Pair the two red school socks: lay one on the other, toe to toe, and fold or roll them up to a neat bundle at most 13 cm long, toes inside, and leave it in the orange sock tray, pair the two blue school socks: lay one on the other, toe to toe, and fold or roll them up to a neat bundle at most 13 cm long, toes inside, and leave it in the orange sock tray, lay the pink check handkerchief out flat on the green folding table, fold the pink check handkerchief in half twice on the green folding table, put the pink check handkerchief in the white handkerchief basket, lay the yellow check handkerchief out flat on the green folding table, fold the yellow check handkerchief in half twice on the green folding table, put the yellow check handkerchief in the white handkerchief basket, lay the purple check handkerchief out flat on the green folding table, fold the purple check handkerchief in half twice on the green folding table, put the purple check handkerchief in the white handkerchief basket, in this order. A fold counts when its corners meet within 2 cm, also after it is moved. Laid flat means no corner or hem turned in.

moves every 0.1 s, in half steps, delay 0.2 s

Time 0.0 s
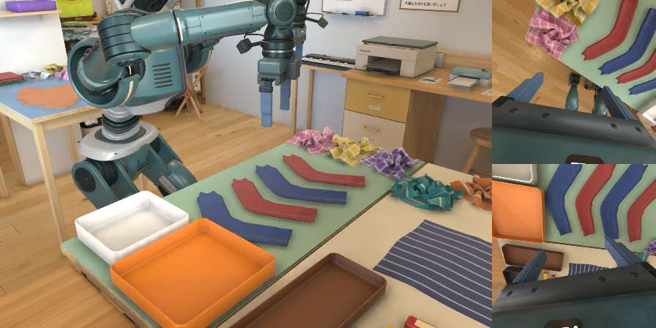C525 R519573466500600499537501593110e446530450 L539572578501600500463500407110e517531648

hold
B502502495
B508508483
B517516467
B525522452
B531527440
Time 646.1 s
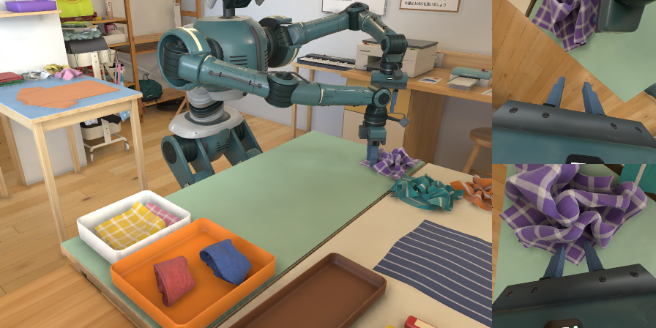C525 R601640551503600500495500400032e527577534 L618609584501600500404500526035e605541657

R499510498500500500493
R497510497
R497510497500500500494
R497510497
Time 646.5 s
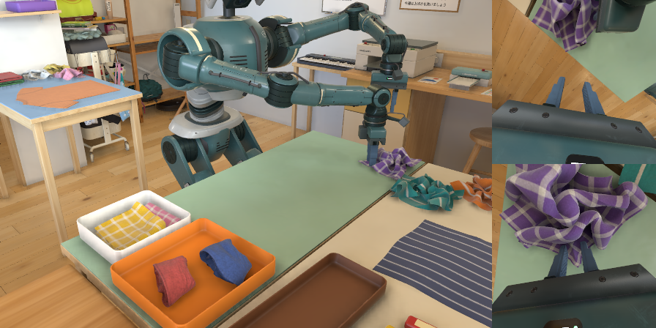C525 R601640551504600500495500400025e527577534 L618609584500600500404500526035e605541657

R497510497500502502494
R495510497
R494510499502500500495
hold
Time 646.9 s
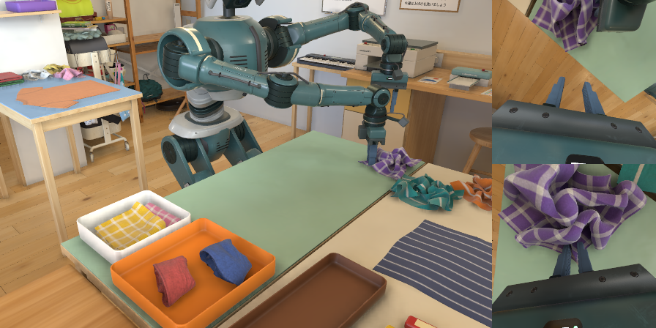C525 R601640550504600499494500400014e526577533 L618609584500600500404500526035e605541657

R496510499500500500495
hold
R497510497
hold
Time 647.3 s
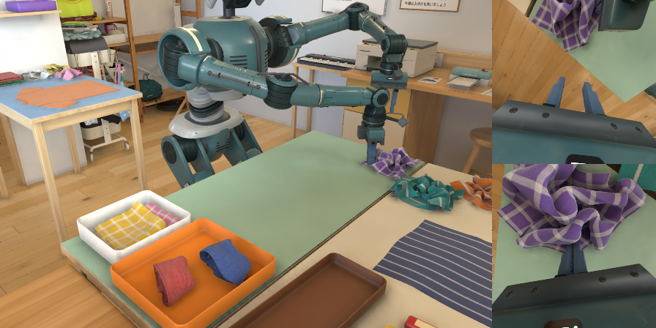C525 R600640550504600500495500400003e526577531 L618609584500600500404500526035e605541657

hold
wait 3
R495506497
R493500496
R491492496
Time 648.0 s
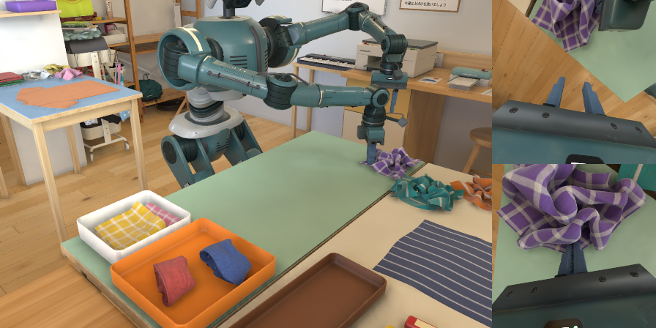C525 R600640550504600500495500400003e526577531 L618609584500600500404500526035e605541657

R489486495
R487486493
R485490492
R484492490
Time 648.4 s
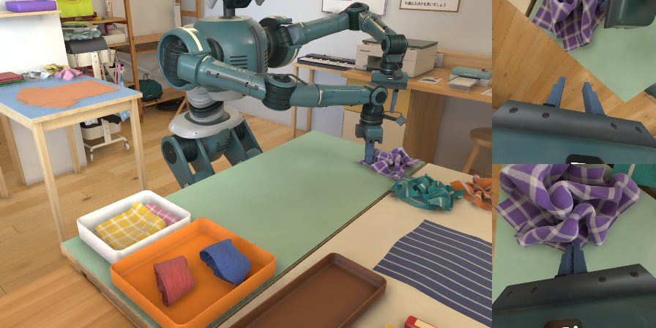C525 R598638549504600500494500400003e525577527 L619609584500600500404500526035e605541657

R483494487
R485496488
R488498491500500502500
R493500496
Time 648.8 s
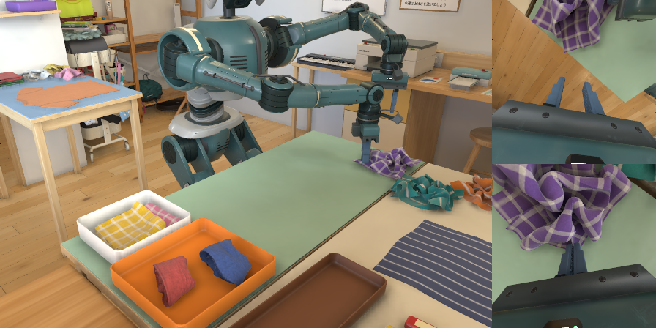C525 R595637547504600500494500400003e522576522 L619609584500600500404500526035e605541657

hold
hold
hold
R495500497 L498502500
R489500493 L497504497
